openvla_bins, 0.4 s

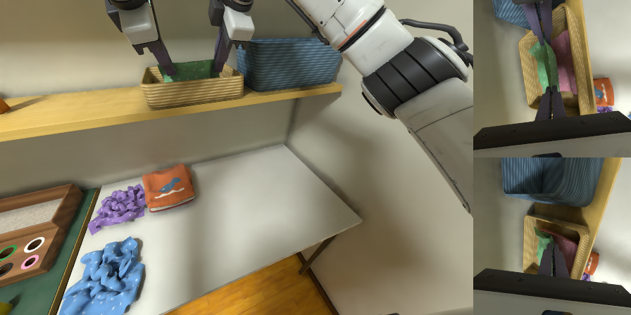R -54 -264 451, -32 22 92, 26 96 -14, 4. L -177 -236 417, -3 16 99, 26 95 -14, 4. Base. Head -12 40. Camera 1378, 0 -77 -64

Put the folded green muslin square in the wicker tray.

129 135 130 133 127 129 0 129 134 130 135 127 130 2 128 128 128 128 128
